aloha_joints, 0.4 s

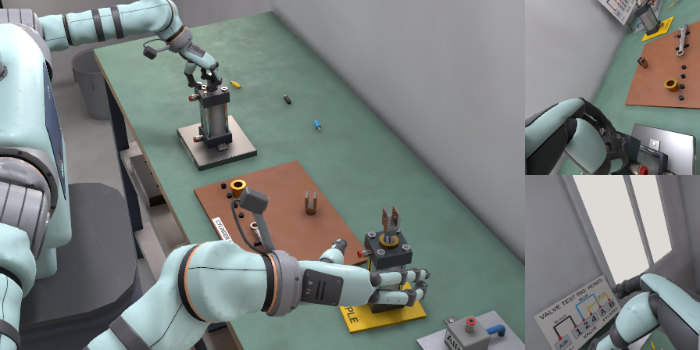R joints -26 77 43 129 70 -52 124, 410 -418 491, 72 57 -39, 63 -77 4, 81, tips 13 -10 103, 18 89 104, 3 90 105. L joints -10 63 10 98 101 -70 -12, 366 489 177, 0 0 -100, -90 43 0, 3, tips 15 -28 90, 15 -49 91, 6 -38 53. Torso joints 426. Base. Camera 161 -938 1066, 18 76 -62, 97 -25 -3
[-0.180, 1.100, 0.177, 1.703, 1.763, -1.221, -0.206, 0.04, 0.015, -0.028, 0.090, 0.015, -0.049, 0.091, 0.006, -0.038, 0.053, -0.451, 1.348, 0.745, 2.258, 1.219, -0.906, 2.163, 1.00, 0.013, -0.010, 0.103, 0.018, 0.089, 0.104, 0.003, 0.090, 0.105, 0.426, 0.000, 0.000, 0.000]

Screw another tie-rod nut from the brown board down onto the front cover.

[-0.169, 1.083, 0.162, 1.688, 1.752, -1.212, -0.221, 0.00, 0.016, -0.032, 0.088, 0.016, -0.042, 0.088, 0.006, -0.038, 0.052, -0.451, 1.349, 0.745, 2.258, 1.219, -0.906, 2.163, 1.00, 0.013, -0.010, 0.103, 0.018, 0.089, 0.104, 0.003, 0.090, 0.105, 0.426, 0.000, 0.000, 0.000]
